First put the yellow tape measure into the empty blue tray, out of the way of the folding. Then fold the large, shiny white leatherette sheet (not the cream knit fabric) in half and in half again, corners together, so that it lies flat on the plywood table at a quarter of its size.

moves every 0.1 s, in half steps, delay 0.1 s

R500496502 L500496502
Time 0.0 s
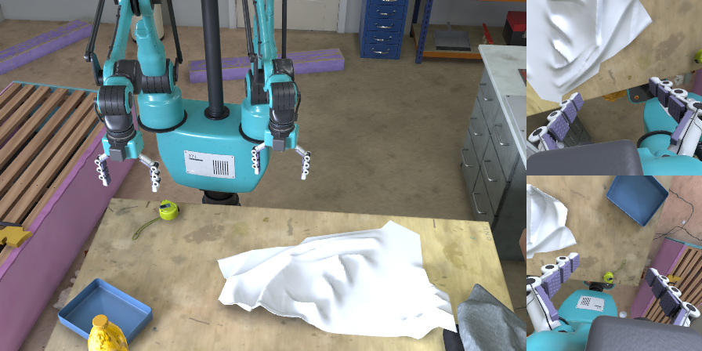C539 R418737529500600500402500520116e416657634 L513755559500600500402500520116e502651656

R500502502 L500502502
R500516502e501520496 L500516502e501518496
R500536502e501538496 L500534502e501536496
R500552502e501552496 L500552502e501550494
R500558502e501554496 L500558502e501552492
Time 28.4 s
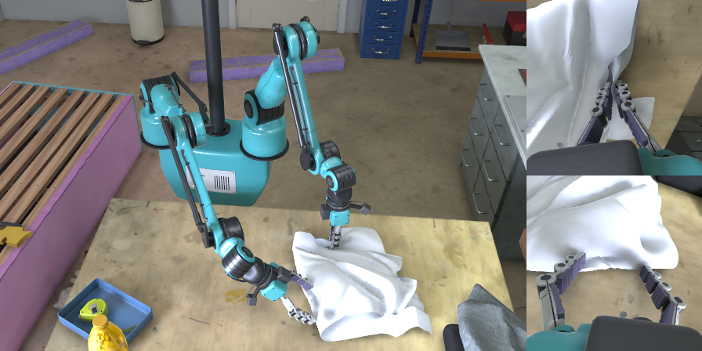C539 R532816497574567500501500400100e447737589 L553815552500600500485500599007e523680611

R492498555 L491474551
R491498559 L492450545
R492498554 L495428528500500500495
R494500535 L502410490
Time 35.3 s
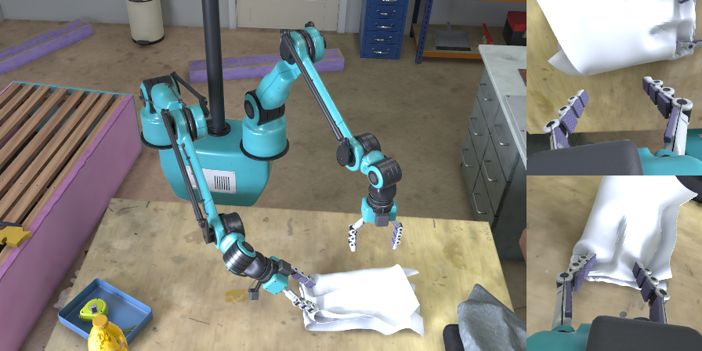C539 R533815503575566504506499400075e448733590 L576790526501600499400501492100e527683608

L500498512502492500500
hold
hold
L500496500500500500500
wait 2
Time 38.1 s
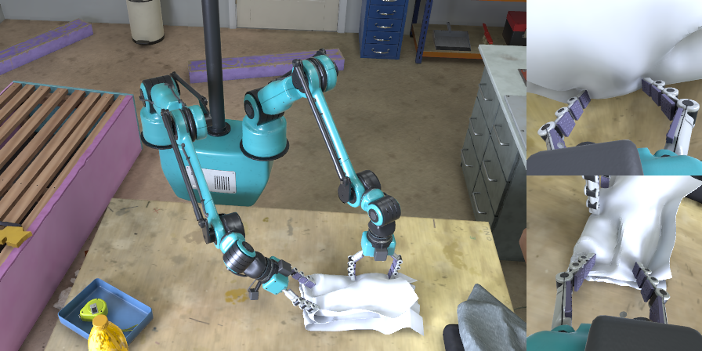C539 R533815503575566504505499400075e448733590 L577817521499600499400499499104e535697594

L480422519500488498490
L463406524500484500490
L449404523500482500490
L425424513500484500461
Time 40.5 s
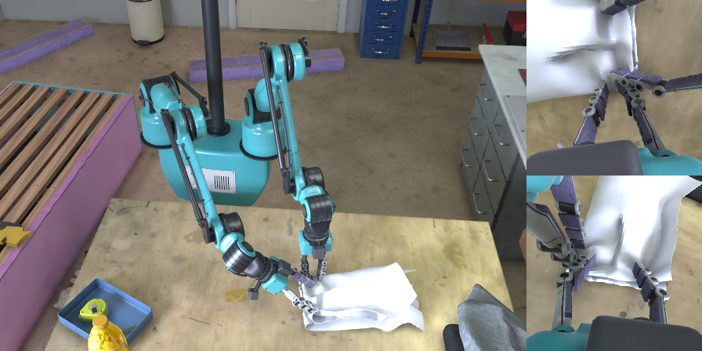C539 R533815503575566504505499400075e448733590 L535814520500600500401500485025e516688596

L500512502
hold
L502514500
hold
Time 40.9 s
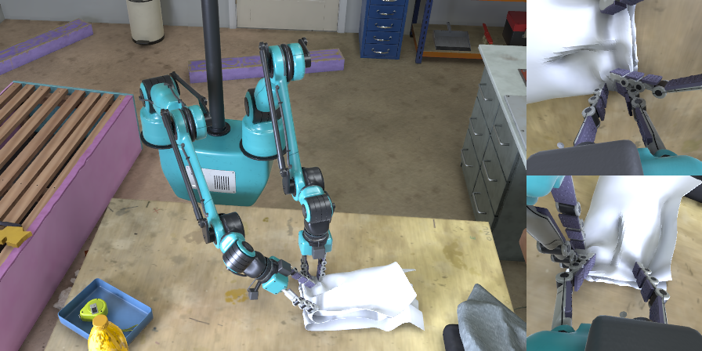C539 R533815503575566504505499400075e448733590 L535814520501600500401501485026e516688596

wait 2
R498504500502498502505 L500508500500500502510
R500500500 L500500500
R498494500 L502484502
R498484502 L502466502500502500509
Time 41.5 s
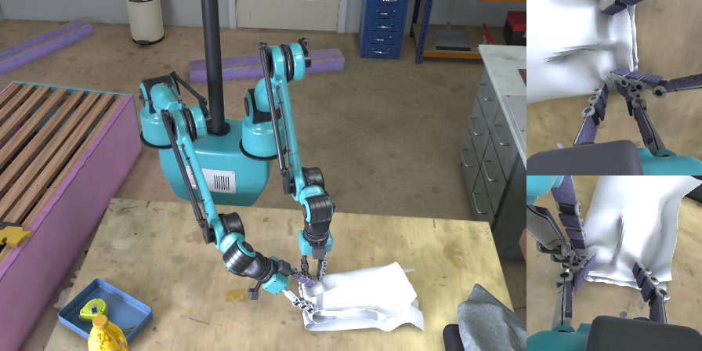C539 R533815503575566504506500400078e448733590 L535814520500600500401500485031e516688596

R495470503 L503444505
R493460503 L503430507498500500505
R491452503 L506422509
R489448502498500500513 L508422510500500500523
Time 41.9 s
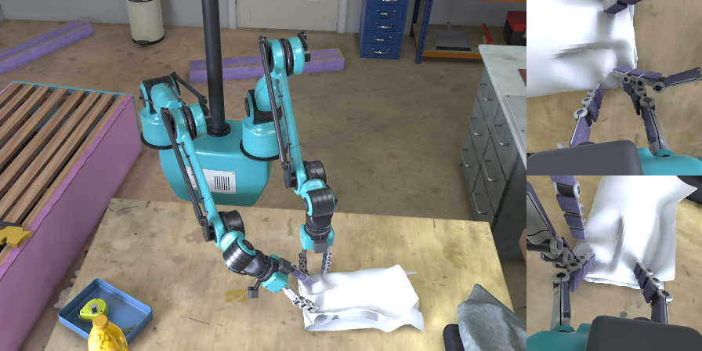C539 R532812502574567505506500400080e447731590 L536807520500600500401500486047e515685601

R484444501 L517424509500500500500
R476444500500500500524 L529428509500500500534
R464444500 L549432509
R453444502500502500535 L567438510500500500534
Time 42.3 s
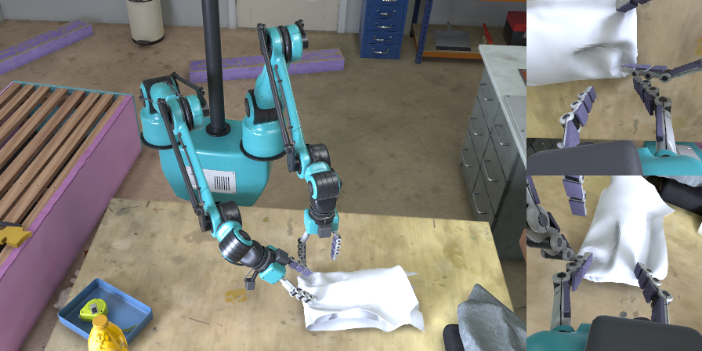C539 R530803502574567504506500400081e446724592 L539794522500600500401500485082e514680609

R443444502 L581444511
R438444503 L591448512
R439448501 L589452514
R447454501 L579458512
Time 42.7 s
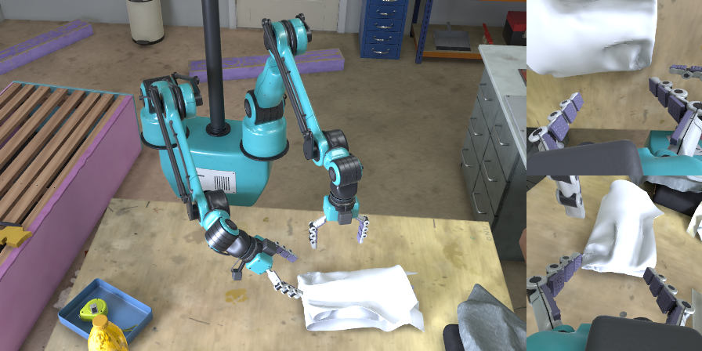C539 R521794502574567504505500400116e441716594 L552784523500600500401500485116e518678613

R459466501 L559468509
R473476501 L540476505
R486486501 L520486504
hold
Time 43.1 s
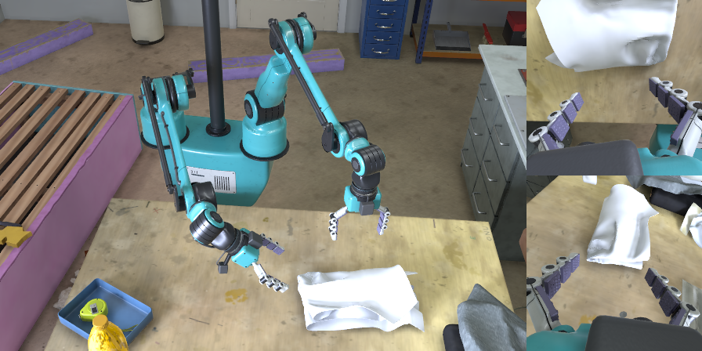C539 R513788502574567504505500400116e437711596 L564779524499600500401500485116e521678614

hold
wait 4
L497498504
hold
hold
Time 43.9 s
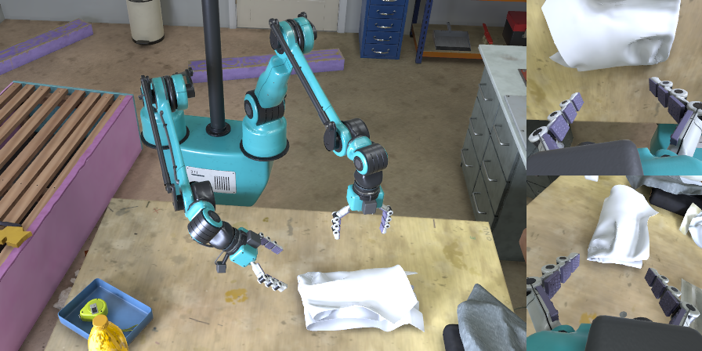C539 R512787502574567504505500400116e437711596 L565778525500600500401500485116e521678614

hold
hold
hold
hold
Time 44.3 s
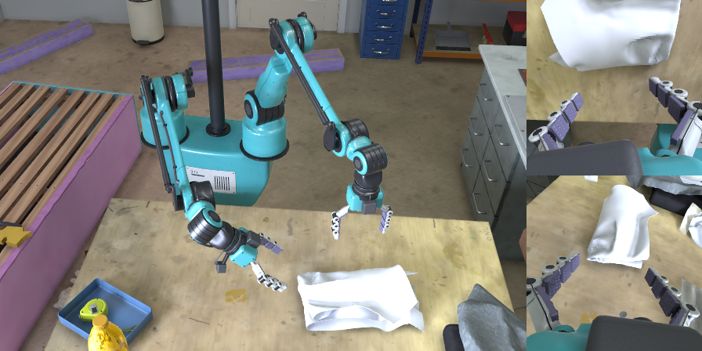C539 R512787502574567504505500400116e437711596 L565778525500600500401500485116e521678614

hold
hold
hold
hold
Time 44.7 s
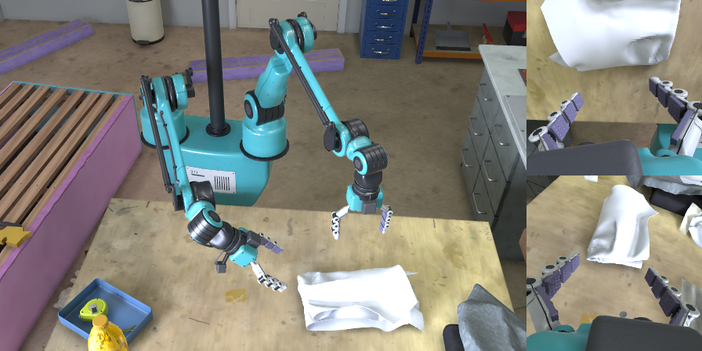C539 R512787502574567504505500400116e437711596 L565778525500600500401500485116e521678614

done
